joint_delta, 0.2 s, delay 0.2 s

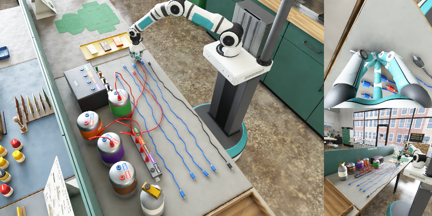R joints 53 66 68 0 45 -127, 457 -524 13, 0 0 -100, 27 96 0, 7, tips 0 -11 145, 5 -2 143, 8 8 145, -8 9 145, -12 -2 143. Torso joints 747. Base. Camera 1008 910 1285, -30 -56 -78, -88 47 0

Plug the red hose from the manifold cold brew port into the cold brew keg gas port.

R489435554499506525493t500509495i492503495m490489492r509489492l510501495 B500500500
